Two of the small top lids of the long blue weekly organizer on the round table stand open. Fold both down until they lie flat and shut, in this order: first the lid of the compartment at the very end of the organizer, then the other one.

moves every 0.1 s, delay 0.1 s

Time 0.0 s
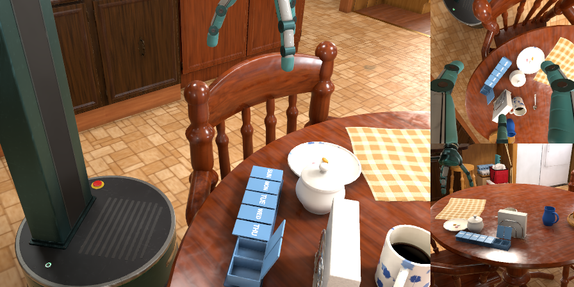C534 R521567419500600500599500483148t500416653i573542653m427542653e489489455

hold
Rt500508503i497498502m503498502
Rt500538510i483490507m517490507
Rt500571507i464479510m536479510
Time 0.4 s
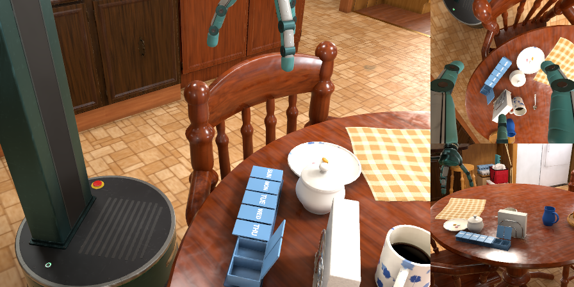C534 R521567419500600500599500483148t500418653i572542653m428542653e489489455

Rt500591489i453473507m547473507
Rt500578476i458476502m542476502
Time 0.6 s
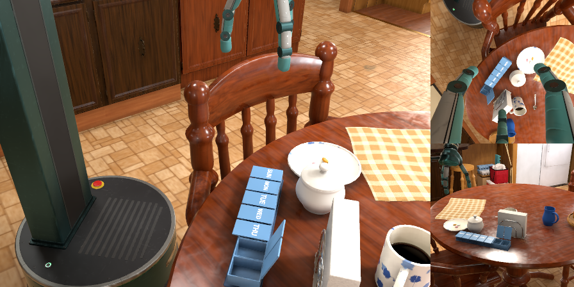C534 R521567419500600500599500483102t500454663i557533659m443533659e489489455

Rt500544479i474485499m526485499
Ri495497500m505497500
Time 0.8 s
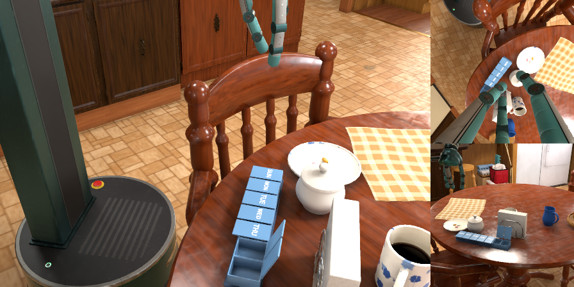C534 R521567419500600500599500483037t500501656i534520663m466520663e489489455

Rt500505496i499500499m501500499
Rt500497501i495497492m505497492
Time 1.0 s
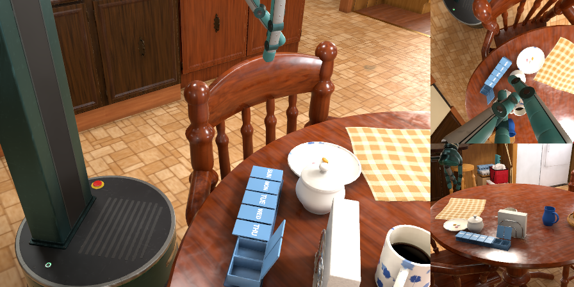C534 R521567419500600500599500483032t500529640i519511662m481511662e489489455

Rt500481510i490494473m510494473
Rt500472513i497498457m503498457
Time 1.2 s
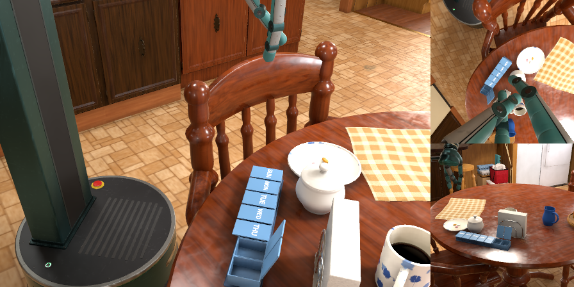C534 R521567419500600500599500483030t500530640i517510660m483510660e489489455

Ri505503463m495503463
Rt500480510i506503474m494503474
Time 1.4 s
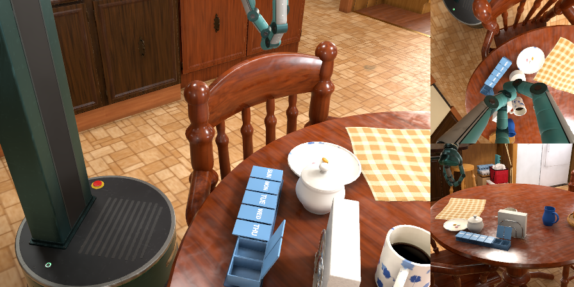C534 R521567419500600500599500483016t500523642i511507639m489507639e489489455

Ri503502491m497502491
Rt500495502i502501496m498501496
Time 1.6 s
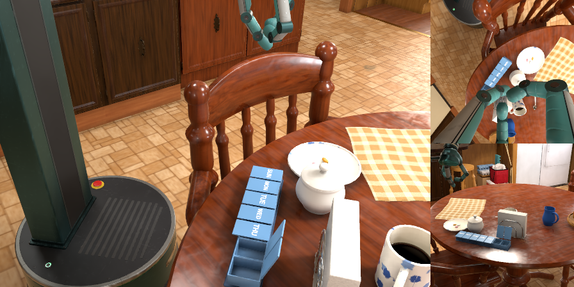C534 R521567419500600500599500483010t500505651i515509617m485509617e489489455

hold
hold
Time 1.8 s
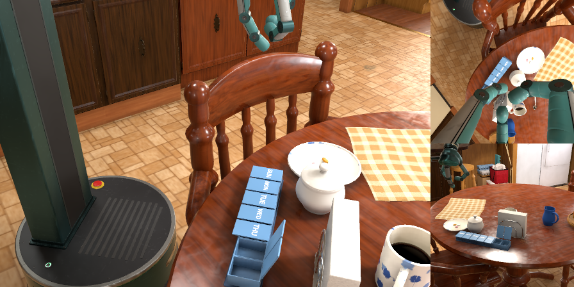C534 R521567419500600500599500483011t500503651i517510615m483510615e489489455

R503502498501498498500
R507504496501495495500
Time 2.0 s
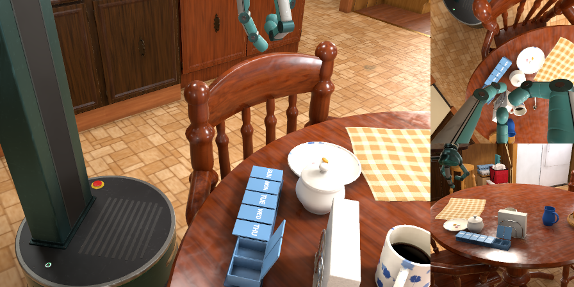C534 R522567419500600500599500483010t500500653i517510613m483510613e489489455

R510506493502491491500
R514506489503487488500
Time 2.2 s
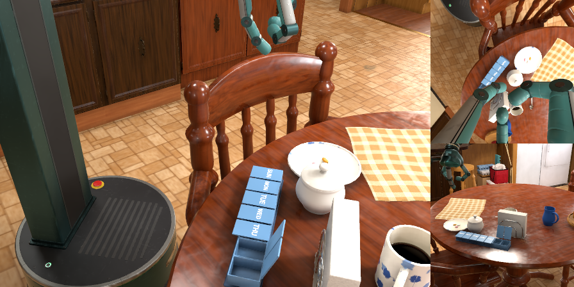C534 R523568418505600501599495488009t500500653i517510613m483510613e489491455

R517507486503483485500
R519508483501479483500
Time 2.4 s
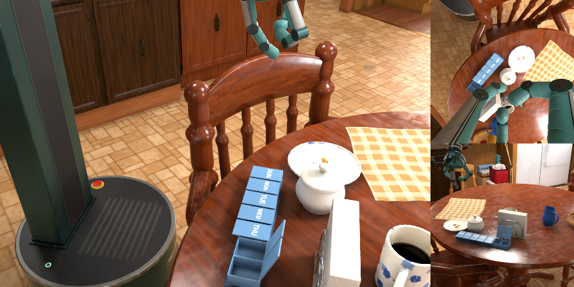C534 R526569416511599504599489495009t500500653i517510613m483510613e488491453

R521506480499475482500e491510493
R521505478497472481500e490517492
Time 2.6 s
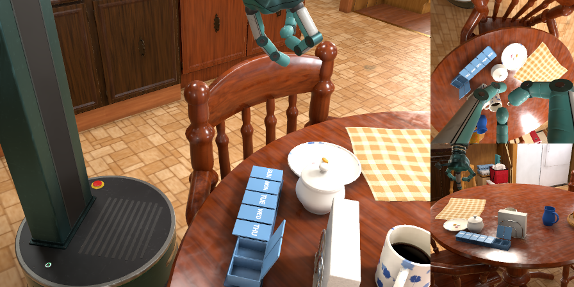C534 R531571412525596509596474514009t500500653i517510613m483510613e486493452

R518504475494469482500e487518492
R515501471491467483500e486516493
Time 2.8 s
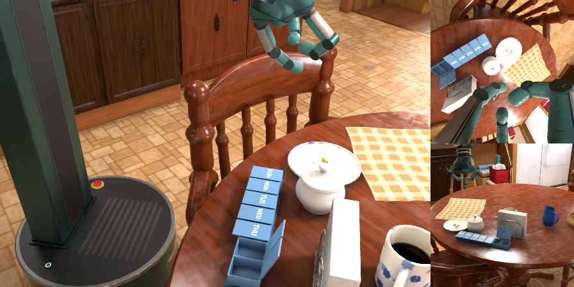C534 R535572407536593513586462534009t500500653i517510613m483510613e484496450

R511499468487466484500e485518492
R507497465483465486500e484519493
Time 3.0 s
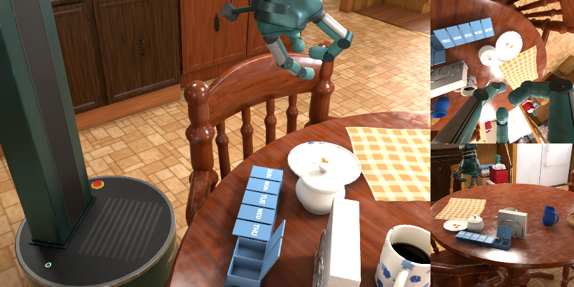C534 R538572401543589516570456556009t500500653i517510613m483510613e481499449

R502495463479466489500
R498494460476468492500
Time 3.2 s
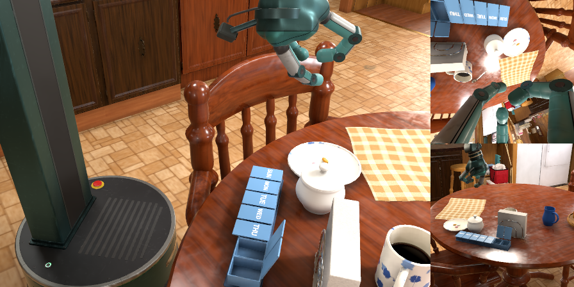C534 R539571394547587516549459577009t500500653i517510613m483510613e478502447

R495492459474471495500
R492491458472474497500
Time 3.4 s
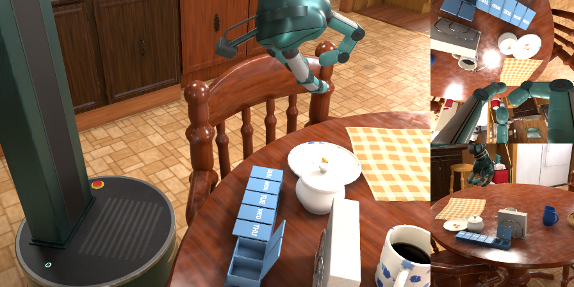C534 R539569386547587512527472592009t500500653i517510613m483510613e475506446

R490490459472478499500
R489488461473482501500
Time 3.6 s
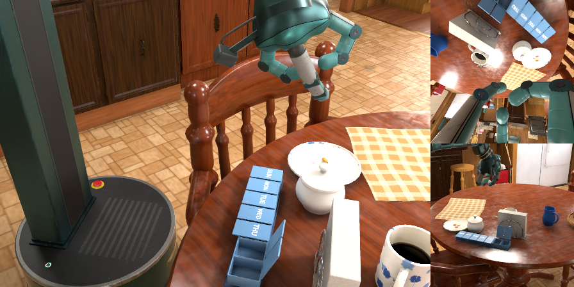C534 R537567377547588503509492599009t500500653i517510613m483510613e472509445

R487486464474485502500
R488486469476488503500
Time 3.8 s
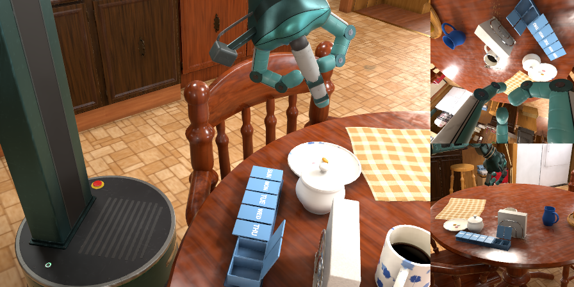C534 R534564368546588492497511599009t500500653i517510613m483510613e469512444

R489488474480492503500
R491490480485494503500
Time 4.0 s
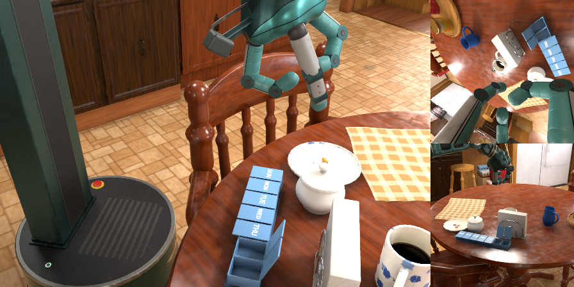C534 R531561362545587481488527596009t500500653i517510613m483510613e466514444

R493493486489496502500
R496495492493498501500
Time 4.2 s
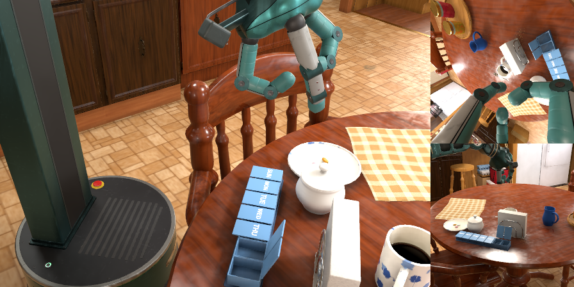C534 R529560358544586474484536592009t500500653i517510613m483510613e465516444

hold
hold
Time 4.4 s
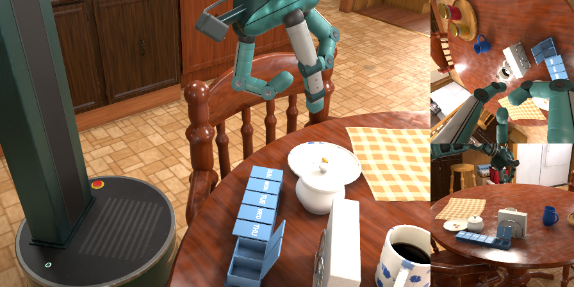C534 R529559356544585471483539590009t500500653i517510613m483510613e464517444

hold
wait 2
R500503500e500503500
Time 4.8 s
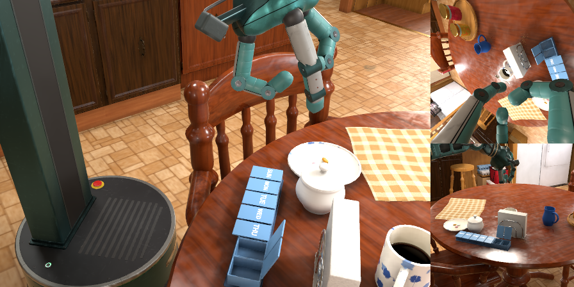C534 R529559356544585471483539590009t500500653i517510613m483510613e464517444

R500508500e500508500
R500514500e500514500
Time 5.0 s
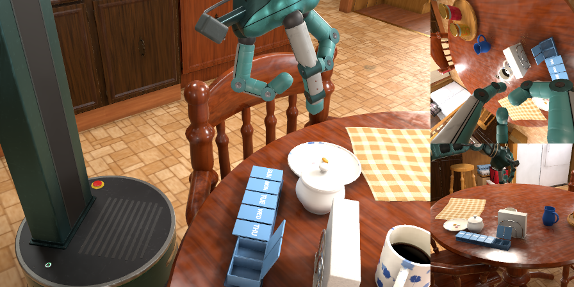C534 R529560356544585471483539590009t500500653i517510613m483510613e464517444

R500518500e500519500
R500523500e500522500
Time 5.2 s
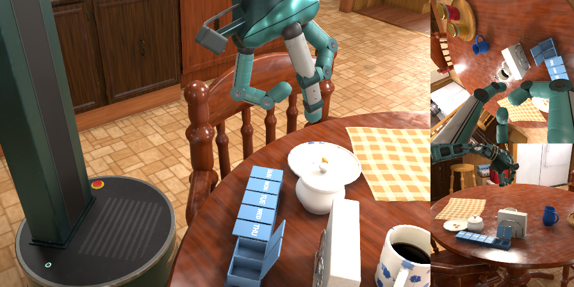C534 R529562356544585471483539590009t500500653i517510613m483510613e464520444

R500528500e500522500
R500526500e500521500
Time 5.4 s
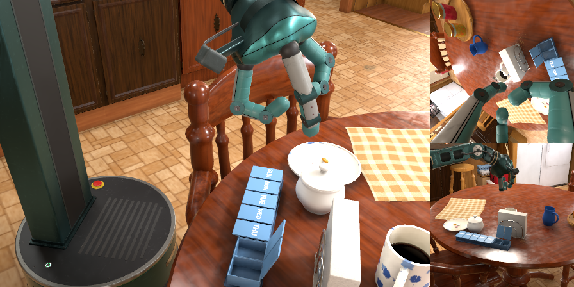C534 R529568356544585471483539590009t500500653i517510613m483510613e464524444

R500521500e500521500
R500519500e500521500
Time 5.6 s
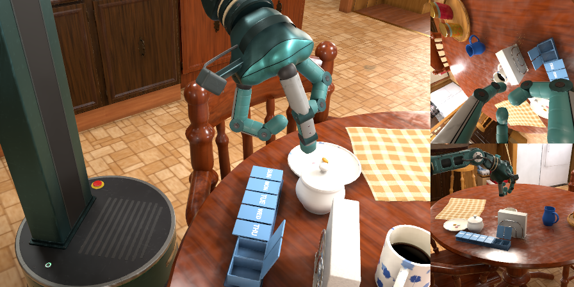C534 R529574356544585471483539590009t500500653i517510613m483510613e464529444

R500521501e500521500
R500520501e500520500
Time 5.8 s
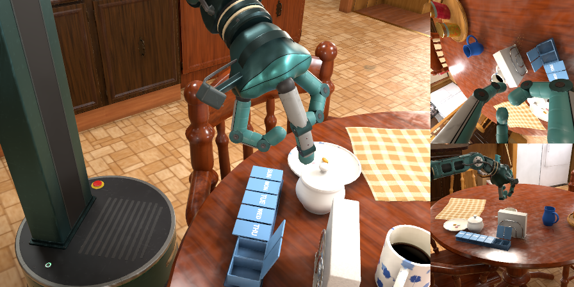C534 R529578356544585471483539590009t500500653i517510613m483510613e464533444

R500520500e500519500
R500519500e500520500
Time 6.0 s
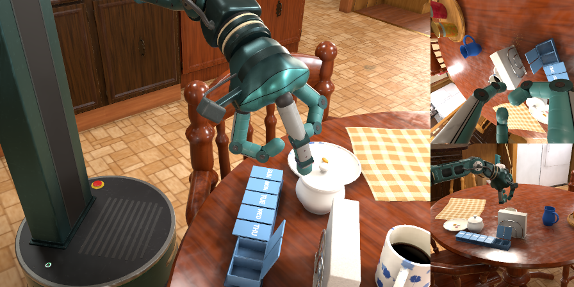C534 R529582356544585471483539590009t500500653i517510613m483510613e464538444

R500520500e500520500
R500520500e500520500
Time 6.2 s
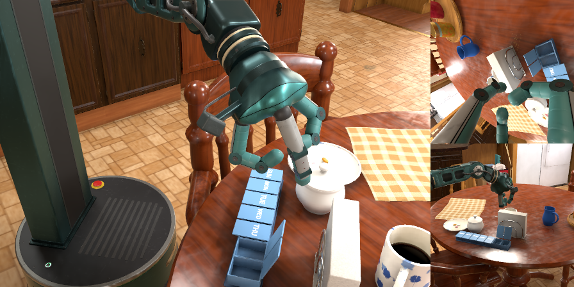C534 R529586356544585471483539590009t500500653i517510613m483510613e464542444

R500521500e500520500
R500519500e500521500
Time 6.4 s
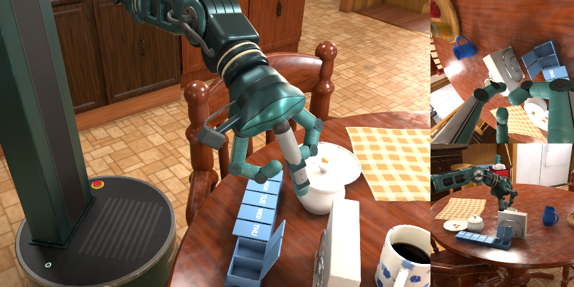C534 R529591356544585471483539590009t500500653i517510613m483510613e464546444

R500520500e500521500
R500520500e500521500
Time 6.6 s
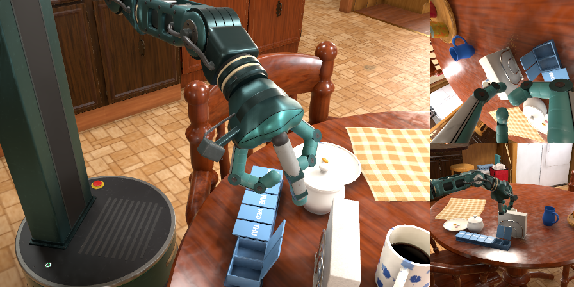C534 R529595356544585471483539590009t500500653i517510613m483510613e464550444

R500520500e500521500
R500520500e500521500
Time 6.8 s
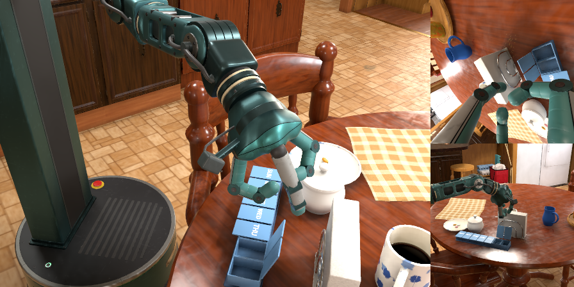C534 R529600356544585471483539590009t500500653i517510613m483510613e464555444

R500520500e500521500
R500520501e500522500
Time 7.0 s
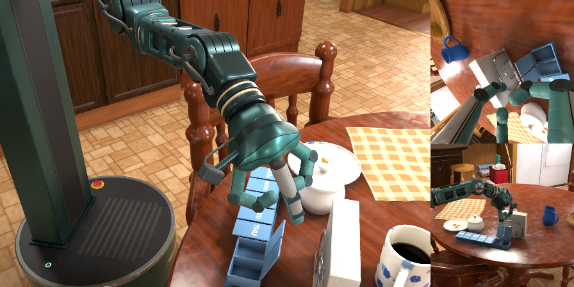C534 R529604356544585471483539590009t500500653i517510613m483510613e464559444

R500516501e500521500
R500511500e500516500
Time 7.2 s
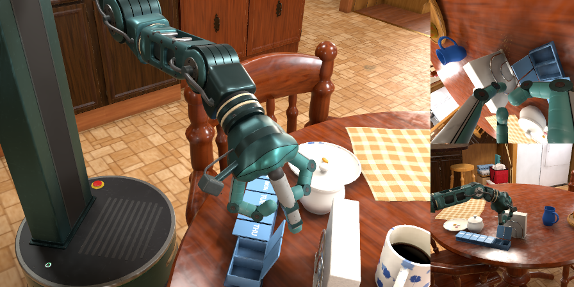C534 R529608356544585471483539590009t500500653i517510613m483510613e464564444

R501505500e500508500
R500501500
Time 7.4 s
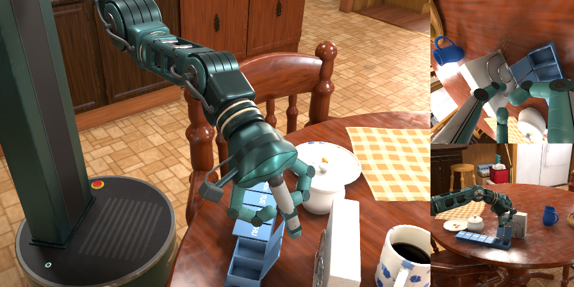C534 R529610356544585471483539590009t500500653i517510613m483510613e464568444

hold
hold
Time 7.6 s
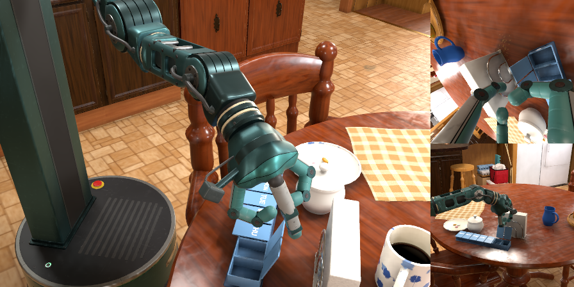C534 R529610356544585471483539590009t500500653i517510613m483510613e464568444

hold
R501508496
R502516492
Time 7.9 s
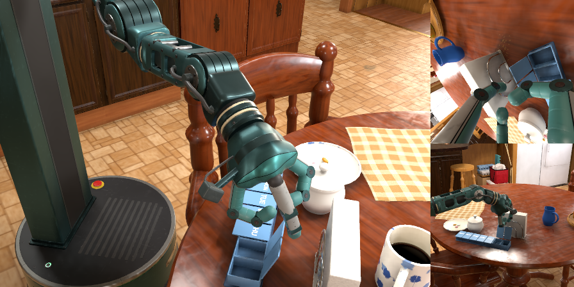C534 R529610356544585471483539590009t500500653i517510613m483510613e464568444

R500518494
R496517499
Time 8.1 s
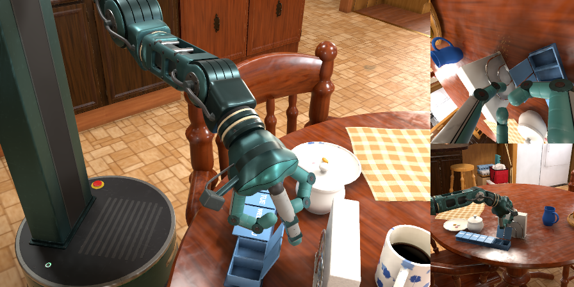C534 R529613355544585471483539590009t500500653i517510613m483510613e465564442

R489512503
R481506505
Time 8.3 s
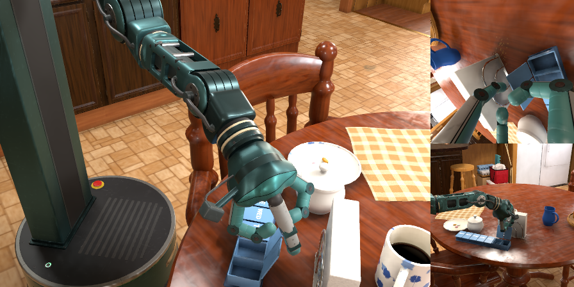C534 R529617354544585471483539590009t500500653i517510613m483510613e465563442

R474502507
R471502507
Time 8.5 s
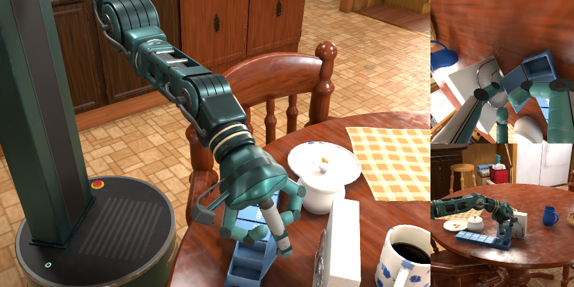C534 R525618355544585471483539590009t500500653i517510613m483510613e462570444

R472506507
R475510506
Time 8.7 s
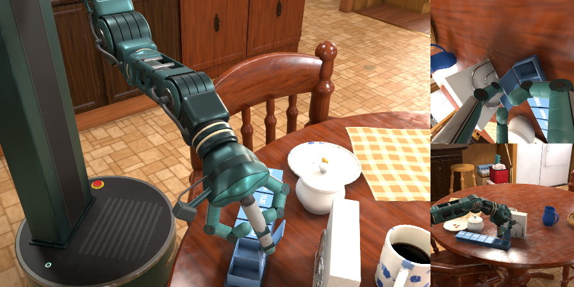C534 R519618357544585471483540590009t500500653i517510613m483510613e458577447

R481515505
R486517504
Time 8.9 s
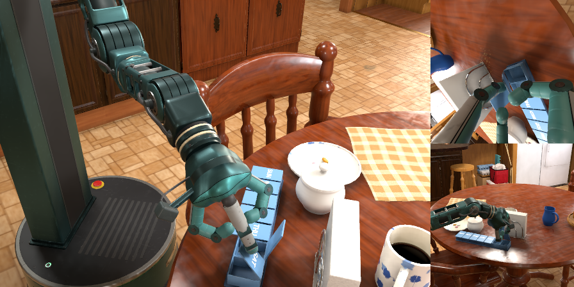C534 R513620358544585471483539590009t500500653i517510613m483510613e454582449

R492517503
R495514501
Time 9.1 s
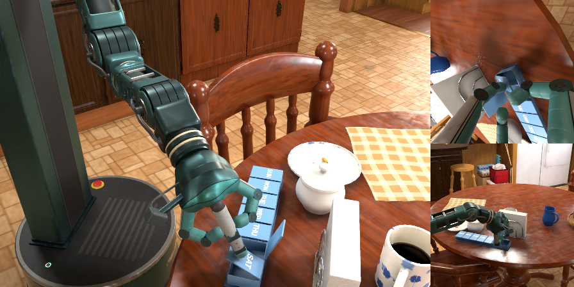C534 R510624359544585471483539590009t500500653i517510613m483510613e452585450

R497512500
R499509500
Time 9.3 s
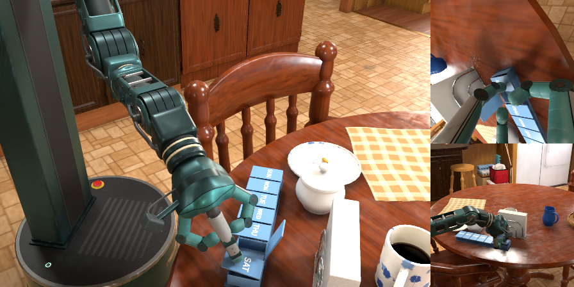C534 R509627359544585471483539590009t500500653i517510613m483510613e451586451

R500505501
R500505501
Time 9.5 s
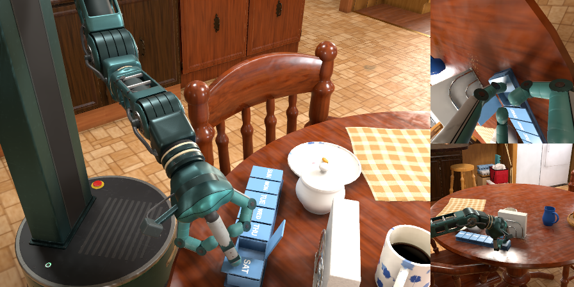C534 R509628359544585471483540590010t500500652i517510613m483510613e451586451

hold
hold
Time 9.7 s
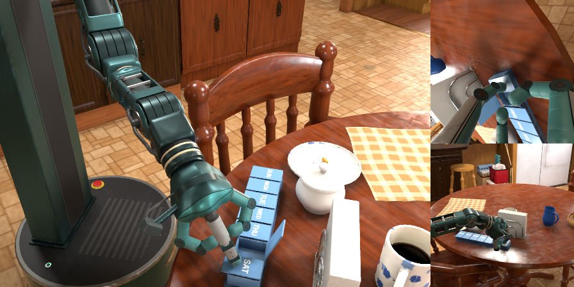C534 R509628359544585471483540590010t500500653i517510613m483510613e451586451

R502495500
R504484501
R511471502
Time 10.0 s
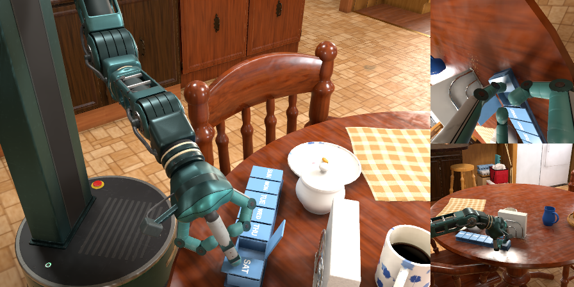C534 R509628360544585471483539590009t500500653i517510613m483510613e451586451

R517467506
R525467509
